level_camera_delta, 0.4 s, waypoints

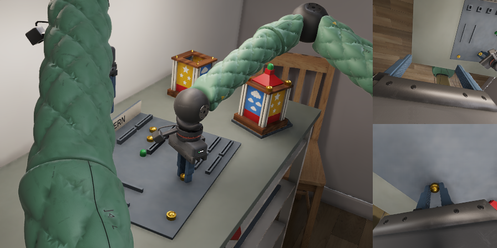R 53 688 962, 0 100 0, -57 0 82, 22. L -145 369 663, 0 100 0, 52 0 85, 110. Base. Camera 709, 4 48 87, 100 -8 0

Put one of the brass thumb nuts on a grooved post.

R500492502500500500495 L500500501500500500500 B500500500
